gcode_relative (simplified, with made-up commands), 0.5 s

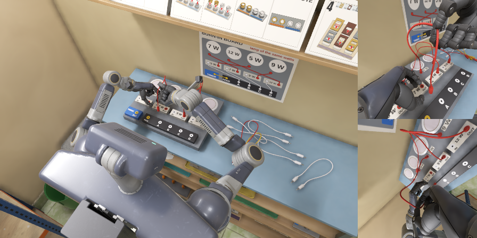R 499 230 276, 17 98 8, 20 4 -98, 0, tips 18 38 106, 19 51 107, 7 45 63, -10 43 56, -22 42 51. L 497 279 129, -19 -47 -86, -93 37 0, 25, tips 15 -27 124, 24 -68 125, 7 -67 125, -10 -40 66, -21 -39 59. Base. Camera -107 -304 1202, 44 33 -83, 48 -87 -9

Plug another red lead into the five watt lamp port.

T2 G91 G1 X-4.3 Y-4.4 Z-3.5 A2.3 B2.4 C0.1 S20.9
T2 M100 (thumb) 0.9 -0.8 -0.6
T2 M100 (index) -0.1 1.0 -0.3
T2 M100 (middle) -1.1 1.5 -0.5
